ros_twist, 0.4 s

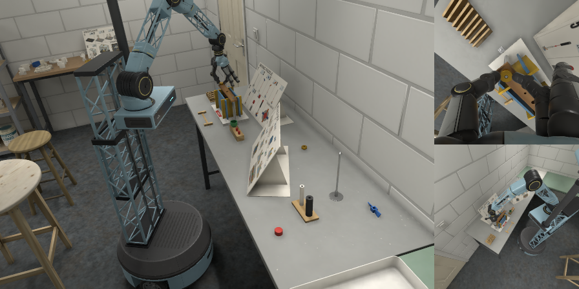R 343 644 185, 0 0 -100, 96 -27 0, 23, tips 0 -24 175, 30 105 172, 0 22 178, -30 94 176. Base. Camera 855 -1483 1034, -23 82 -52, 97 21 -11

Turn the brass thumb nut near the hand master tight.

twist: {linear: {x: -0.001, y: 0.000, z: 0.000}, angular: {x: -0.01, y: 0.00, z: -0.84}}
gripper: {position: 0.024}
thumb: {thumb_x: 0.000, thumb_y: -0.029, thumb_z: 0.007}
index: {index_x: 0.000, index_y: -0.004, index_z: 0.005}
middle: {middle_x: 0.000, middle_y: 0.044, middle_z: 0.015}
ring: {ring_x: 0.000, ring_y: 0.000, ring_z: 0.000}
cmd_vel: {linear: {x: 0.000, y: 0.000}, angular: {z: 0.000}}
